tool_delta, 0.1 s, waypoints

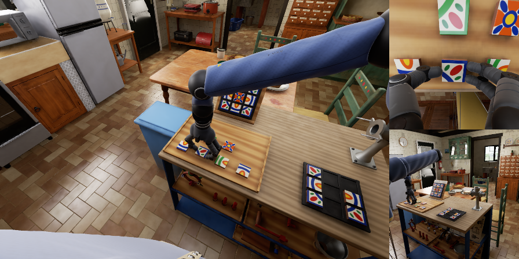R 34 614 456, 3 100 -1, 87 -3 -50, 48, tips 0 -36 162, 15 35 164, -15 35 164. Base. Camera 644, 0 71 70, 100 0 0

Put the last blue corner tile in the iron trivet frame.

R513551472500500500486t500504500i500497500m500497499 B500500501
